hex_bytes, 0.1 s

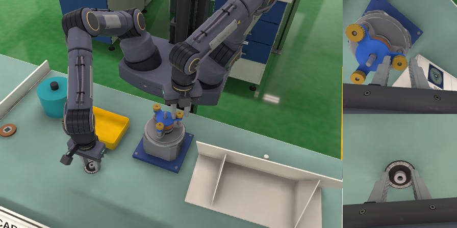R -227 900 571, 0 100 0, -94 0 35, 36. L 61 740 667, 0 100 1, 98 0 20, 31. Base. Camera 916, 3 74 67, 100 -4 0

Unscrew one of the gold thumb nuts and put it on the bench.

800800800800800800AB7800800800800800800FFF800800800
